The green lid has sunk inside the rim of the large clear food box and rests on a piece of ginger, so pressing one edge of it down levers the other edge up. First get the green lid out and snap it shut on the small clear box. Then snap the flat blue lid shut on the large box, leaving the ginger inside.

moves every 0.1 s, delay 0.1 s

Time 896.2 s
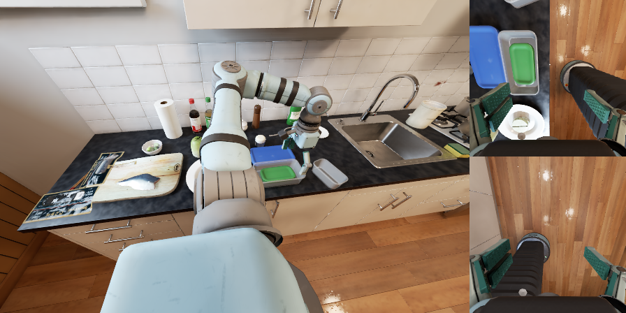C545 R643606196500600500514500401120e587567188 L559600351500600500514500401120e500533355

hold
L500501501501499500500
L501503507502496499500
L503508516505492497500
L505514525509486495500
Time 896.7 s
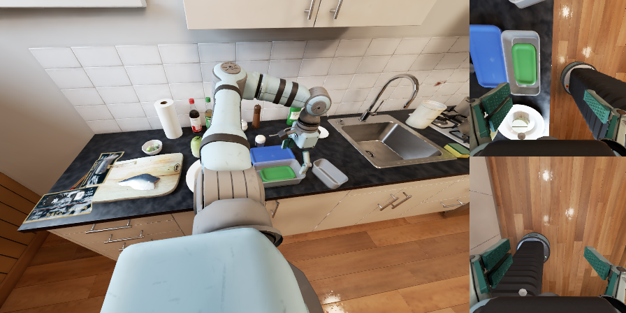C545 R643606197500600500514500401120e587567189 L560602355502600503520503402120e499536356

L506519533512479493500e494543504
Re500500500 L509523538514472491500e496555501
L511526538516467488500
L512526536517462486500
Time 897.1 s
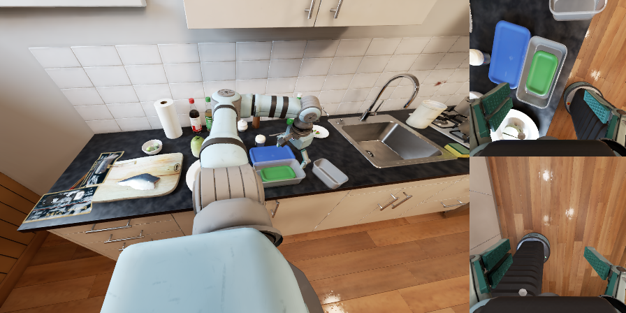C545 R643606197500600500514500401120e587567188 L563611370509597523556514418120e498557356

L512525529516459485500
L511523521515457484500
R500500499 L510521511515458484500
L508516503513463486500
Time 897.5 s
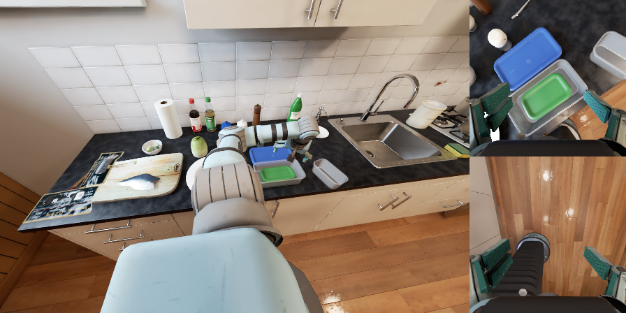C545 R643606196500600500514500401120e587567188 L568621379507588547595509469120e505583348

L506512497511469487500
L505509494509474489500
L503505494507482492500
L501502496504490496500
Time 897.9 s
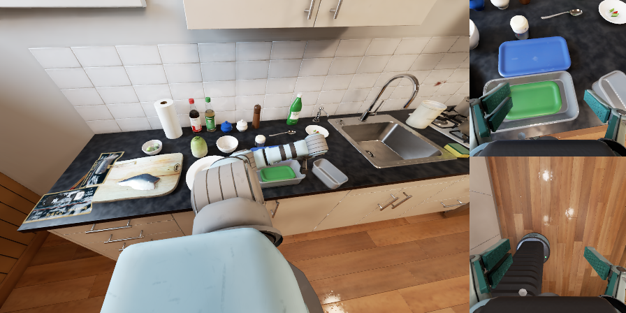C545 R643606197500600500514500401120e587567189 L570625378500582558600495507120e512595339

hold
hold
L499507501500500500460
L500514502500500500460
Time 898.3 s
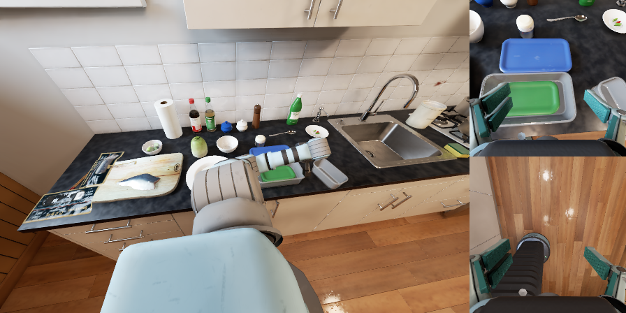C545 R643606197500600500514500401120e587567188 L570626378499581559599494510117e513596338

L500517502500500500460
L500517501500501500460
L500517501500501500460
L500516501500500500460
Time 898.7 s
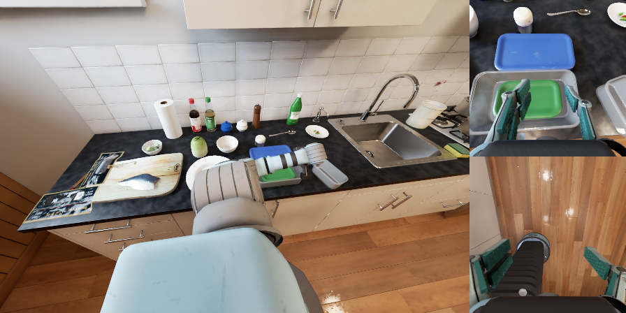C545 R643606197500600500514500401120e587567188 L570634379499581559599495509051e512599335

L500516501500500500460
L499516502501500499467
L499517502
L500516501500500500500
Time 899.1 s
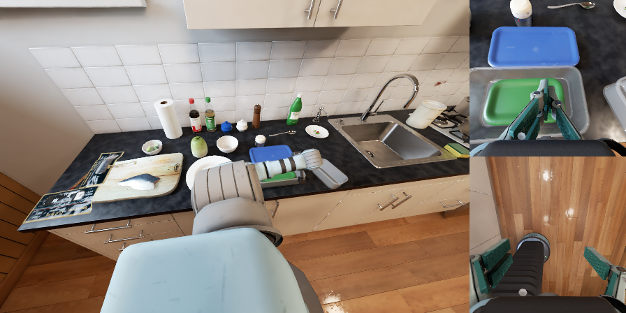C545 R643606197500600500514500401120e587567188 L570641379499581559599494510000e512602333

L500515501
L501512500
L506507500
L512503501
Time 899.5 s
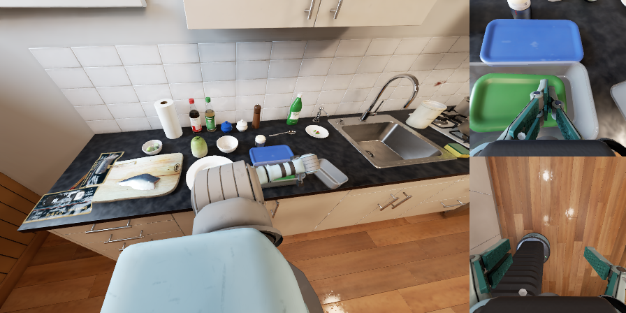C545 R643606197500600500514500401120e587567189 L571646380498581559599495510000e514603331

L517503502
L516501502
L510489501
L501476500500500499514
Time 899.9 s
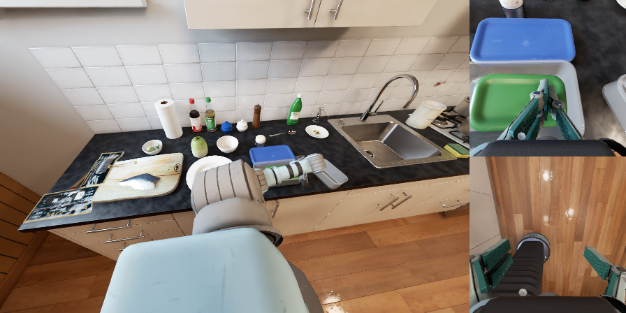C545 R643606197500600500514500401120e587567189 L576644380498581559599495510000e520603329

L490477497500500498506
L480487494500500498521
L467496491501500497500
L456500488501500497500
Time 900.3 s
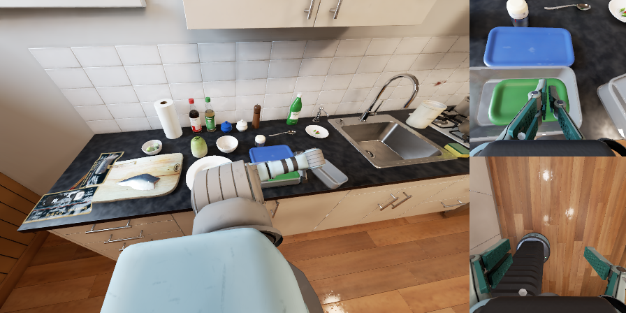C545 R643606197500600500514500401120e587567189 L569638378501580560599491509016e509600335

L450502486500500497500
L451502485499499497500
L459502487499499498500
L468502489498499499500
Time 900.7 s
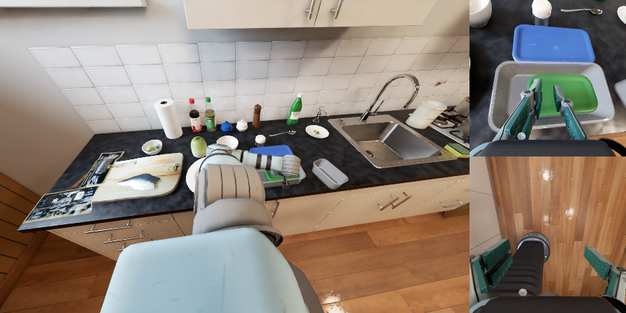C545 R643606196500600500514500401120e587567188 L550638372507578562598485509021e488584346

L480501493
L490501496498499501500
L496500499
hold
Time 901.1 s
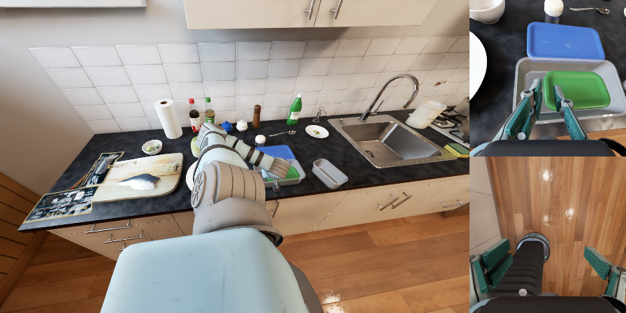C545 R643606197500600500514500401120e587567189 L544639370507579561598484509021e485573351

hold
L499500500500500500500
hold
hold
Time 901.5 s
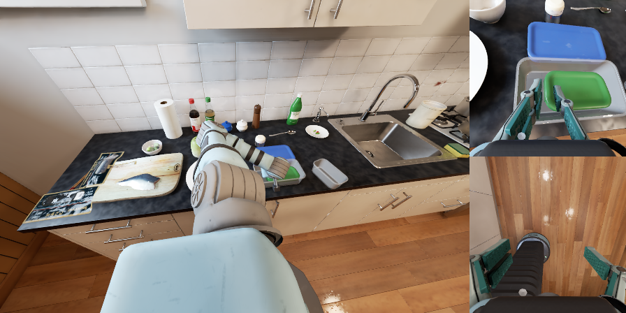C545 R643606197500600500514500401120e587567188 L544639370507580560598485510021e486572351

L501511502500501499500
L501521504500501498500
L500519503
L500512502
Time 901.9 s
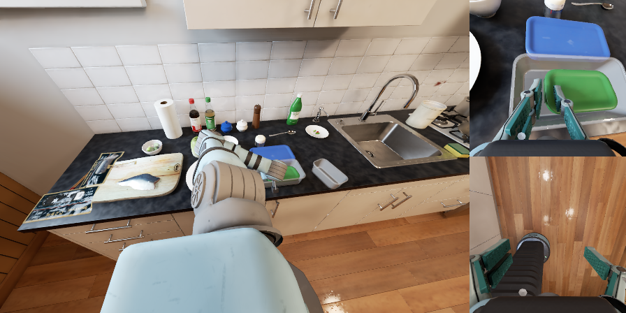C545 R643606197500600500514500401120e587567188 L544645371508580560598483509021e483581347

L500510502
L501508501
L500505500
hold
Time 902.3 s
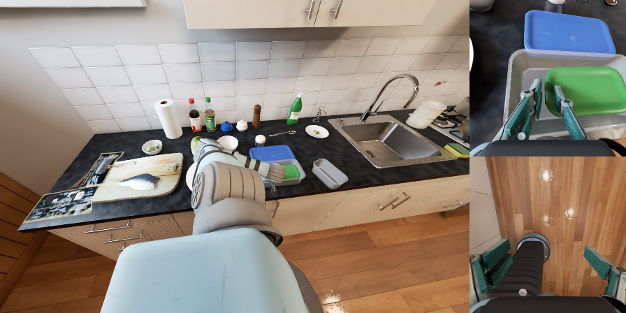C545 R643606197500600500514500401120e587567189 L544648372508579560598483509021e482585344

hold
L500501500500500500479
hold
hold
hold
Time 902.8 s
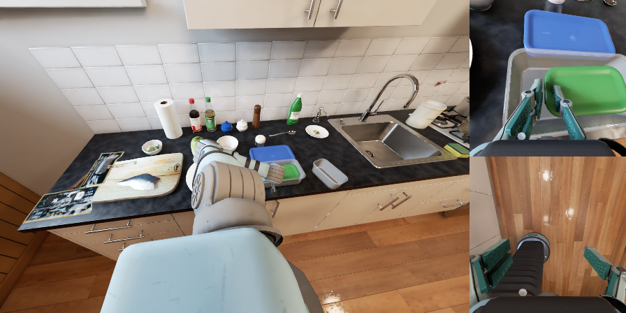C545 R643606197500600500514500401120e587567189 L544648372509579560598482509012e482585344

hold
hold
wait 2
L500497500
L500491500
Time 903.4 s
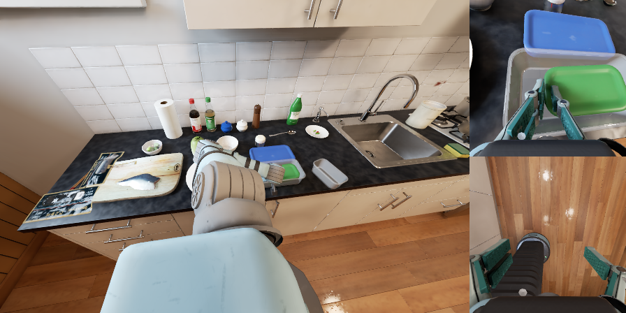C545 R643606197500600500514500401120e587567189 L544648372509579560598483509011e482585345

L499483500500500502500
L499476500500500504500
L499472500500499506500
L499470500501498508500
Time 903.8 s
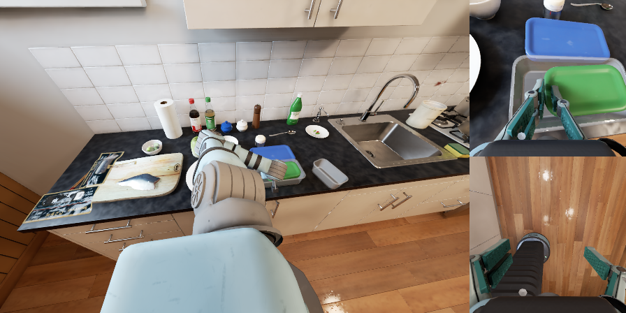C545 R643606196500600500514500401120e587567188 L544641372506580560599486508011e486573351

L500471501501499508500
L503475502502500507500
L510484505502504504500
L517492507501509501500
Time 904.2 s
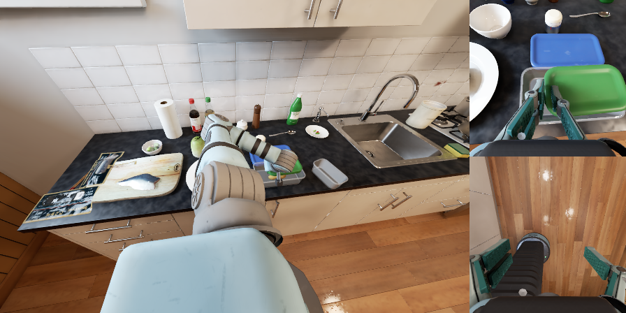C545 R643606197500600500514500401120e587567189 L544630372498579561599496509011e490569353

L525497509500515498500
L530500510500518497500
L532501510500519496500
L533501510500519495500
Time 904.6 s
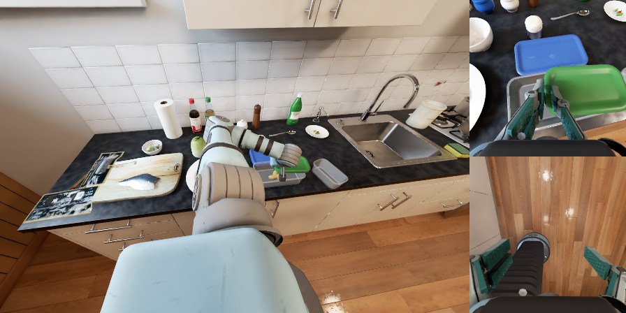C545 R643606197500600500514500401120e587567188 L555629376511579560599495488011e491569353

L533500510500519495500
L533500509501519495500
L533500509502519496500
L535501511502519496500
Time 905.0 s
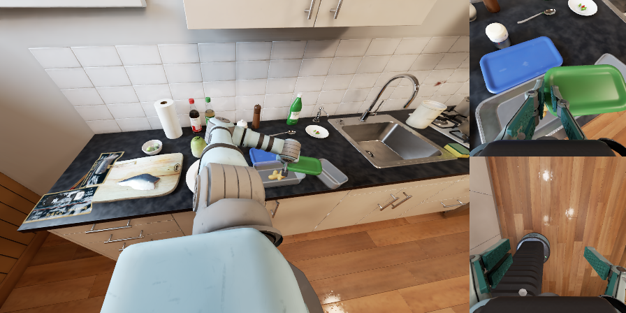C545 R643606197500600500514500401120e587567188 L569629381531578555592491462011e492573352

L535501511502519496500
L534500510503519496500
L534500510503519496500
L534500511502518496500
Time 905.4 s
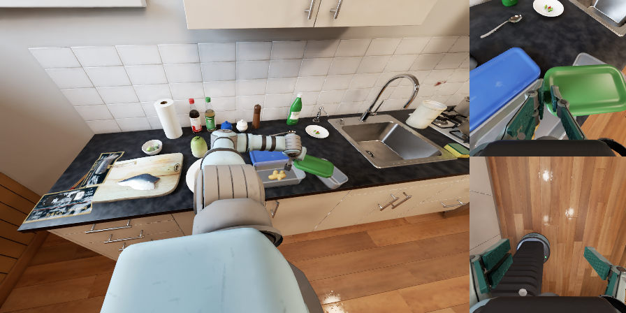C545 R643606196500600500514500401120e587567188 L583630385547576545577489438011e498582348

L534500511502518496500
L534500511503518496500
L534500511503518497500
L533500511503517497500
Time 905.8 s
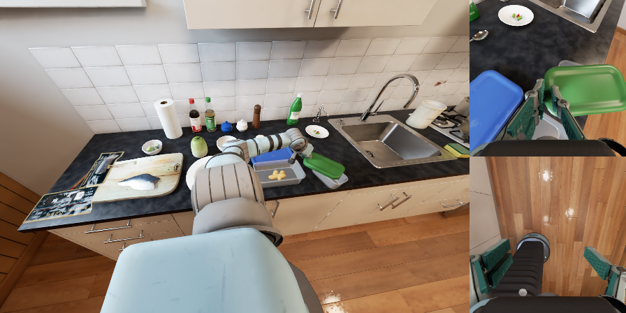C545 R643606197500600500514500401120e587567188 L598631390561573531557487419011e511588345

L528500509503515497500
L521499506503511498500
L513499503502506499500
L506499501501503499500
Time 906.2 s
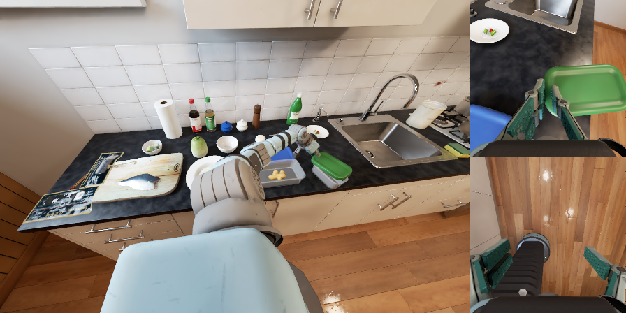C545 R643606196500600500514500401120e587567188 L608631393568570520539488409011e524586342

L502499500
hold
hold
hold
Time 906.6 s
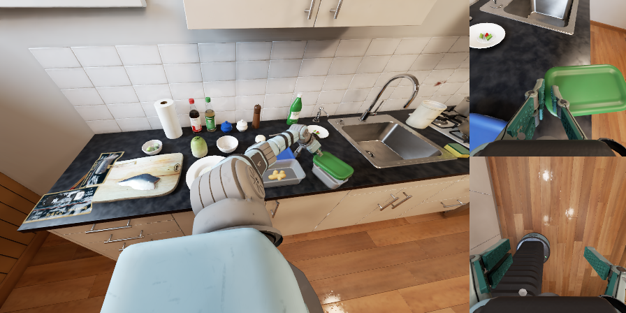C545 R643606197500600500514500401120e587567188 L609631394569570519538488408011e525586342

hold
R500501500 L500499500
R500504500e500505500 Le499503501
R499508500e500509500 Le498506502
R499511499e500512500 Le497509503
R500513499e500513500 L500498500e497510504
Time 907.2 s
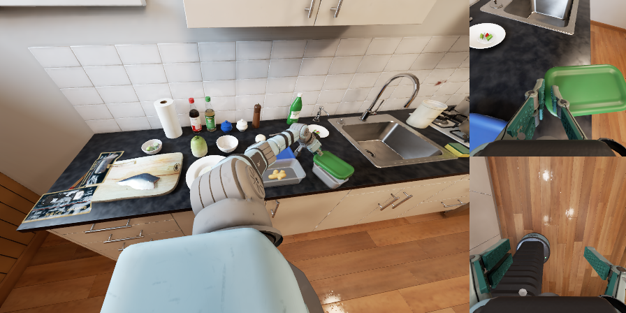C545 R643606197500600500514500401120e587568188 L609629394569570520538488408011e525586343

R500516500e500516500 Le496513505
R500517500e500519500 Le496514505
R500518500e500520500 Le497514505
R500519500e500520500 Le498514505
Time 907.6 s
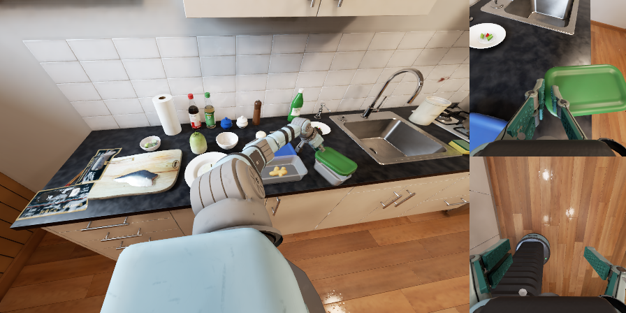C545 R643606197500600500514500401120e587567188 L609622394569570520538489408011e523584344

R500521500e500521500 Le499514505
R500521499e500522500 Le499514504
R500520499e500521500 Le500513504
R500519500e500520500 Le501513504
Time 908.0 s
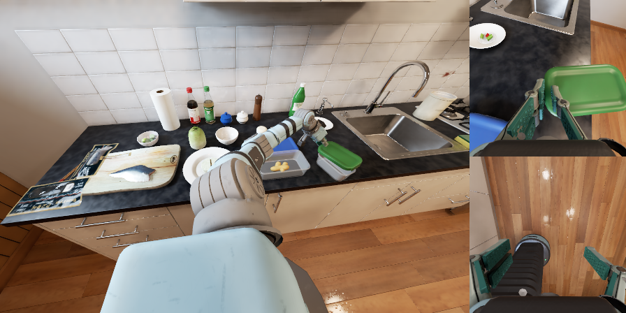C545 R643606196500600500514500401120e587568188 L609612394569570520538488408011e522581346

R499518500e500519500 Le501512503
R499515500e500516500 L500500500e501510502
R500512500e500512500 L500500500e501508502
R500511500e500510500 Le501507501
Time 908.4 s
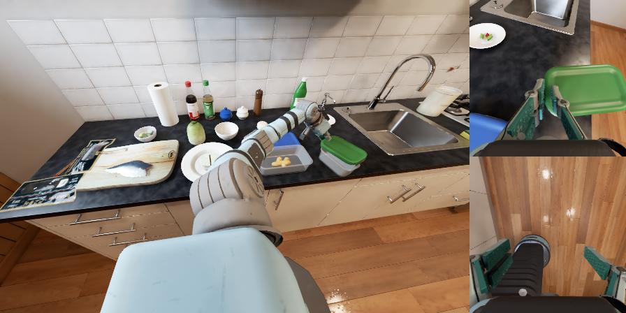C545 R643606197500600500514500401120e587568188 L609604394569570519538488408011e523578347

R500507500e500507500
R500504499
hold
hold
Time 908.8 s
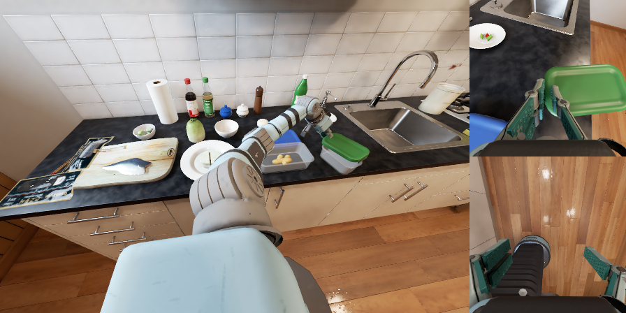C545 R643606196500600500514500401120e587567188 L609602394569570519538488408011e523577348

hold
R500500500 L500501500
L501501500499504500500
L502502500499507500500
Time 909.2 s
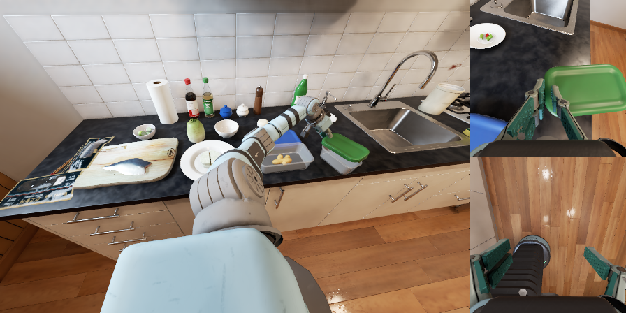C545 R643606196500600500514500401120e587567188 L609602394569570517536488407011e524576348

L501505500499505500500
L501508500
L500512500
L499514499500500500500
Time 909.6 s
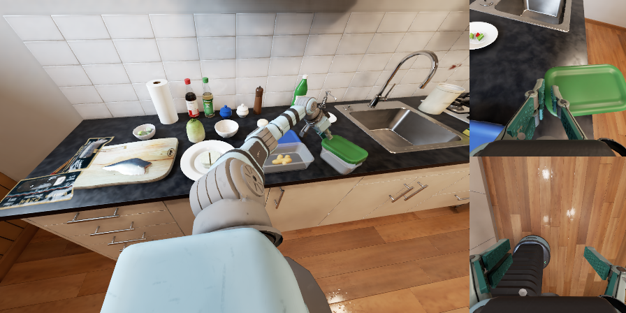C545 R643606196500600500514500401120e587567188 L610605394570570514531487406011e525576347

L500510497
L502503495501500500500
L503501495504500502500
L502500497506500503500
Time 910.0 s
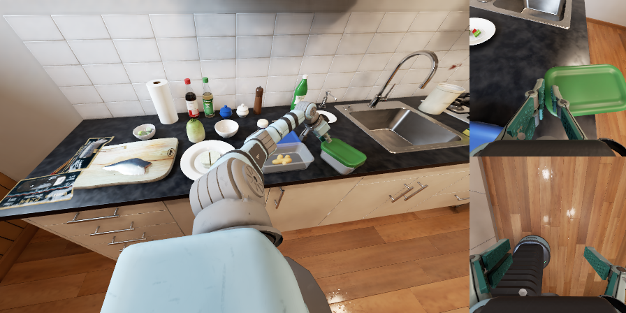C545 R643606196500600500514500401120e587567188 L611608392569571516532490406011e525578346

L503499499
L503500501
L503500502
L503500502
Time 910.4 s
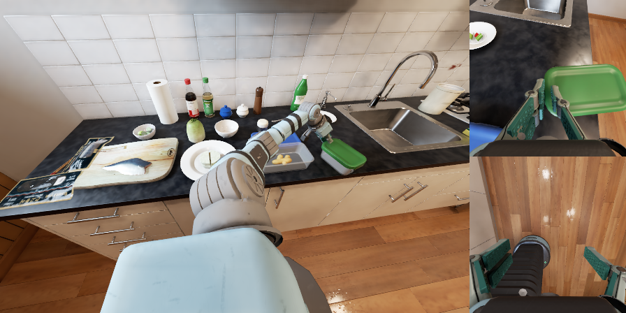C545 R643606196500600500514500401120e587567188 L612608393568571518532493405011e527578346

L503501502499500503500
L503502501498500505500
L503502501498500506500
L503502501498500507500
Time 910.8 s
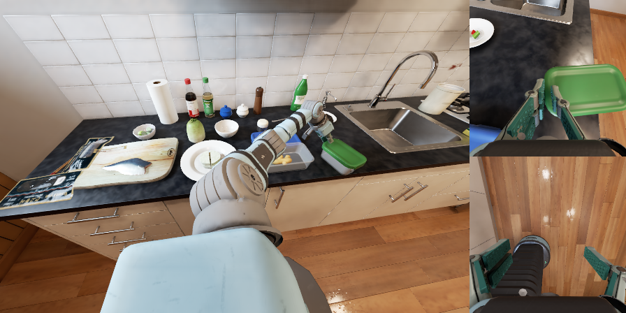C545 R643606196500600500514500401120e587567188 L613609393564575515531493405011e533575344

L502502502498499507500
L502502500497499506500
hold
L501499499500500502500
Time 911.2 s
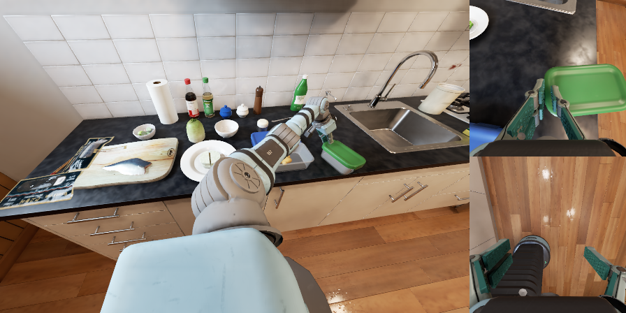C545 R643606196500600500514500401120e587567188 L614610394558581512532491406011e540569342

hold
hold
L500500500500500500515
L500500500500500500510
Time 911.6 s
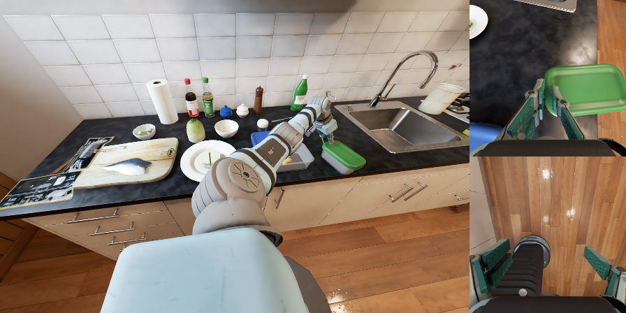C545 R643606196500600500514500401120e587567188 L614610394557581513532492406011e541568342

hold
hold
L499500500
hold
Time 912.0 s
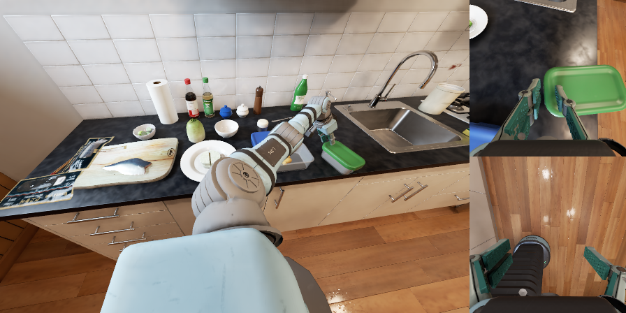C545 R643606196500600500514500401120e587567188 L614610394557581513532492406026e541568342

hold
hold
L500498500
L498488499504501503500
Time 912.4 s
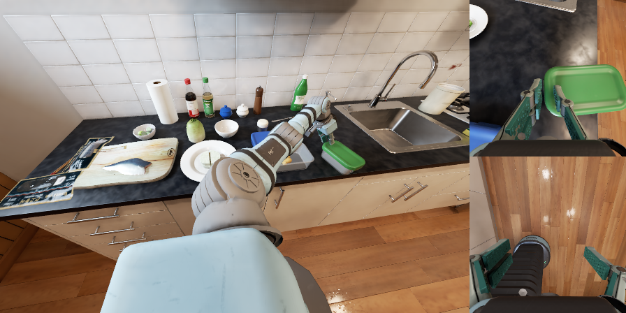C545 R643606196500600500514500401120e587567188 L614610394557581513532492406022e541568342

L497480497508503508500
L499482493510504510500
L503489490511504511489
L507496487513504513500
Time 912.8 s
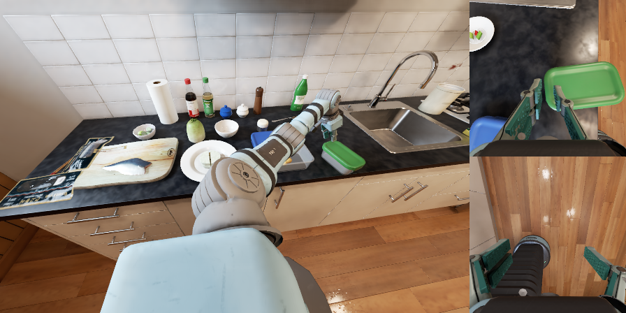C545 R643606196500600500514500401120e587567188 L614603391547586522528509404021e544569340

L509500485514504514479
L510501484514505514500
L510501484514505514500
L509501485513505513500
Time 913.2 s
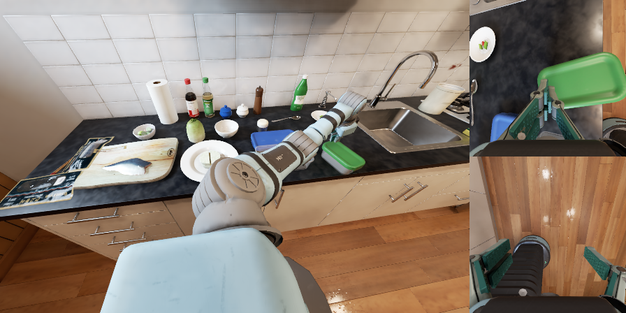C545 R643606196500600500514500401120e587567188 L618603385532587537517533407000e552571332

L509501484513505513500
L510501484514505513500
L510501484514504514500
L509501484514504514500
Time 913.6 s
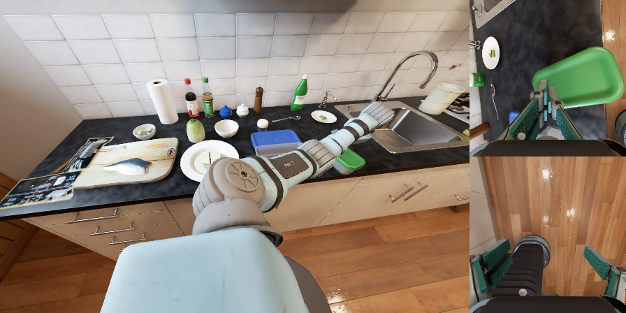C545 R643606196500600500514500401120e587567188 L621604379518584551503552415000e560571323

L509502485514505513500
L507508489510504509500
L504515492506502506500
L502517497503501503500
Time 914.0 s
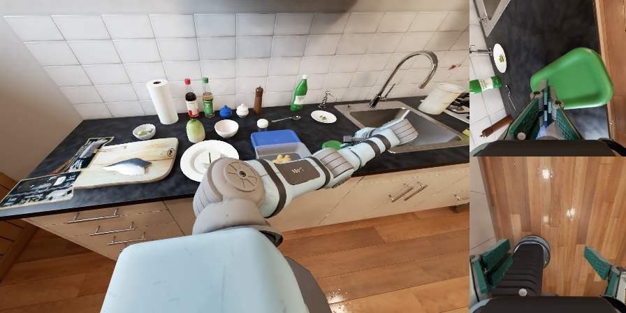C545 R643606197500600500514500401120e587567189 L624607375509577563490563423000e564571315

L501516499
L500514500
L500511499
L499510499
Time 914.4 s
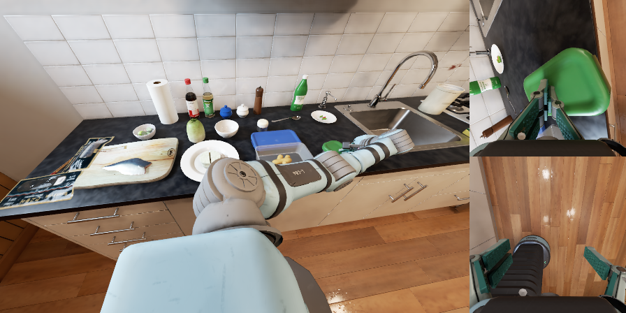C545 R644606197500600500514500401120e587567189 L625611375510576564489565425000e565572314

L500509500
hold
hold
L500492501
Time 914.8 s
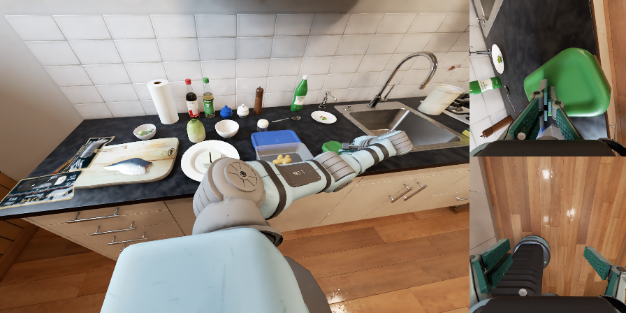C545 R644606197500600500514500401120e588567189 L625611375510576565489565425000e565572315

L500478502498499500500
L498475506496498496500
L493483508492497493516
L490491510489496489500
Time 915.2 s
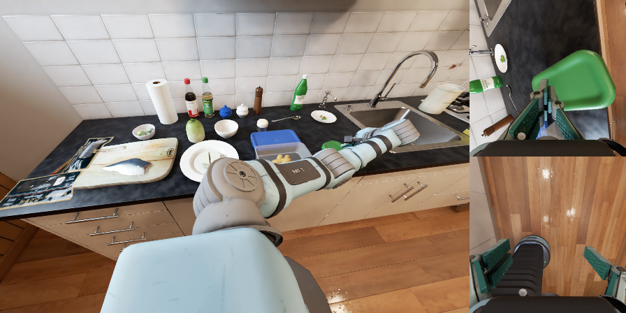C545 R643606196500600500514500401120e587567188 L623603376512579560494561421000e563570317

L489497513488495487530
L490500515487494487500
L491500516487494487500
L491500515487495486500
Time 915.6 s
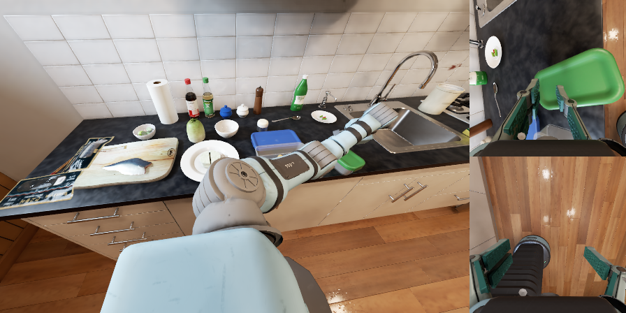C545 R643606196500600500514500401120e587567188 L620603382523586546511545411030e556572326

L490499514487495486500
L489499514487495486500
L490498514487495486500
L490499515487495486500
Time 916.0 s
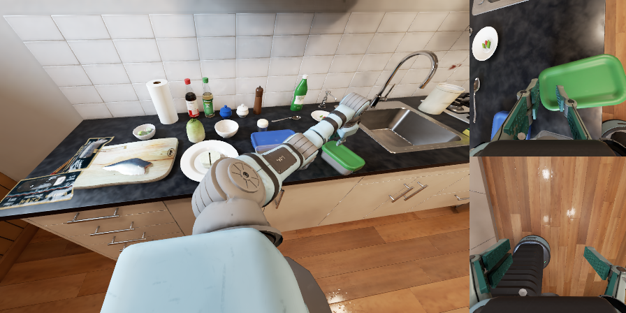C545 R643606196500600500514500401120e587567188 L616603388538587532525524406030e547572336

L491501514487495486500
L493506511488496488500
L497511508490496490500
L500517505492496491500
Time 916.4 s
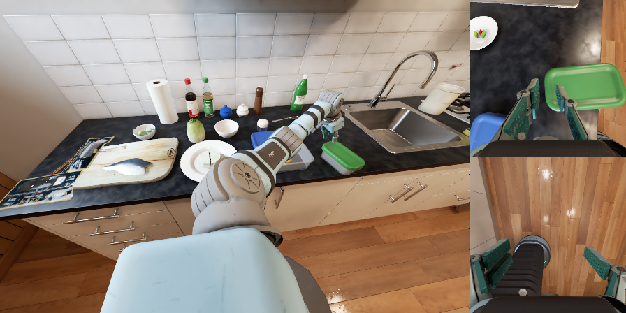C545 R643606196500600500514500401120e587567188 L613605392551583521534503406030e540571341

L502519502494497492500
L502512501
L500505501499499498500
hold
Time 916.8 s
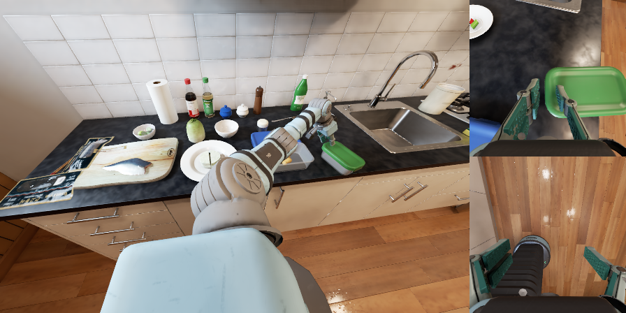C545 R643606196500600500514500401120e587567188 L614611393557581518537494407030e538573342

L500500500500500500470
hold
hold
L500500499
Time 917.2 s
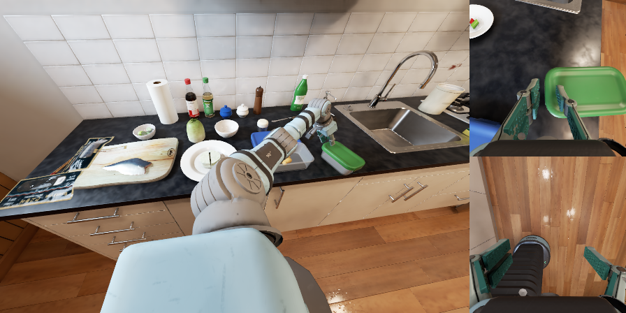C545 R643606196500600500514500401120e587567188 L614611393557581517537494407030e538573342

hold
hold
hold
hold
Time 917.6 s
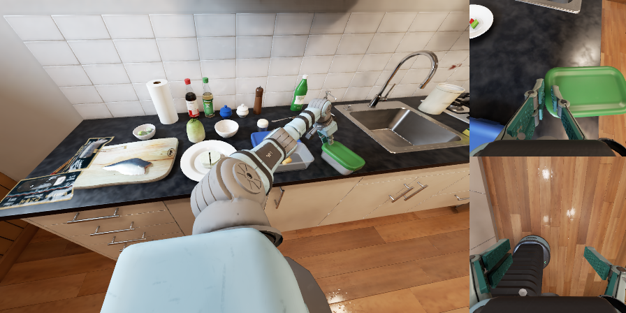C545 R643606196500600500514500401120e587567188 L614611393557581518537494407012e538573342

hold
L500498499501500501500
L501495497503500502500
L501494496504500502500
